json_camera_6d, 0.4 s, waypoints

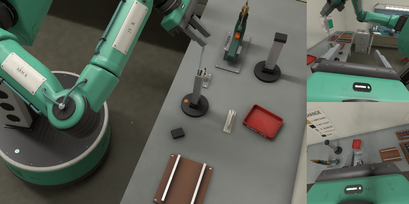R 136 -173 1066, 71 59 38, -37 78 -51, 24. L 20 -365 1292, -31 83 -47, -94 -21 25, 110. Camera 1157, 1 -56 -83
{"right": {"position": [0.136, -0.173, 1.066], "rotation": [0.596, -0.221, -0.772, -0.369, 0.779, -0.507], "gripper": 0.024}, "left": {"position": [0.020, -0.365, 1.292], "rotation": [-0.106, -0.523, -0.846, -0.945, -0.212, 0.249], "gripper": 0.110}}

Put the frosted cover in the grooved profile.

{"right": {"position": [0.137, -0.186, 1.088], "rotation": [0.597, -0.228, -0.769, -0.368, 0.774, -0.515], "gripper": 0.019}, "left": {"position": [0.020, -0.365, 1.292], "rotation": [-0.106, -0.523, -0.846, -0.945, -0.212, 0.250], "gripper": 0.110}}
